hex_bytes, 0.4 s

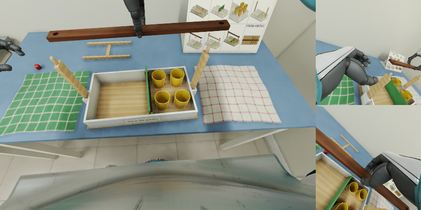R -49 186 329, 0 100 0, -10 0 99, 25, tips 16 26 124, 21 66 125, 4 66 125. L -392 230 266, 94 31 10, 11 1 -99, 50, tips 15 -14 125, 21 -79 126, 4 -79 126. Base. Camera 490, 0 88 47, 100 0 0

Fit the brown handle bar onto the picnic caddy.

933672876800800800E578008008008008008008008008008008008008008008007A1800800800800800800800800800800800800
